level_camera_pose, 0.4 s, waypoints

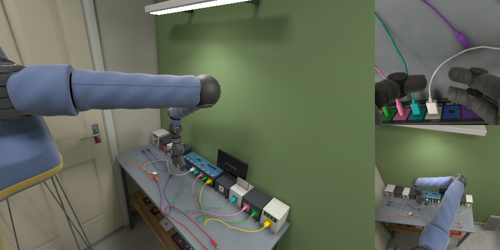R -39 734 966, 10 99 -11, -42 15 90, 27, tips 0 -26 159, 15 24 160, -15 24 160. Base. Camera 814, 1 41 91, 100 -1 0
R490683491510599489458515590027t500500500i500500500m500500500 B500500500

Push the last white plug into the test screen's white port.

R471684495501598483506517598028t500499500m500501500
